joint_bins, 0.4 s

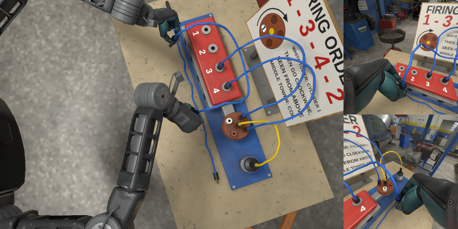R joints 104 23 -97 83 -115 97 -45, 659 -113 1072, 33 19 -92, 35 -94 -7, 4, tips 18 34 124, 16 60 125, 7 46 63, -10 43 55. L joints 93 42 -82 90 66 -72 99, 679 155 1069, 17 -50 -85, -80 -57 18, 8, tips 16 -30 124, 16 -60 125, 7 -45 63, -10 -44 55. Torso joints 298. Base. Camera 541 -216 1956, 5 14 -99, 95 -32 0

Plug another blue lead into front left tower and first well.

117 125 119 98 106 95 120 0 127 127 128 129 127 127 128 128 128 128 128 128 118 110 125 71 120 169 99 0 128 128 128 128 128 128 128 128 128 128 128 128 127 128 128 128
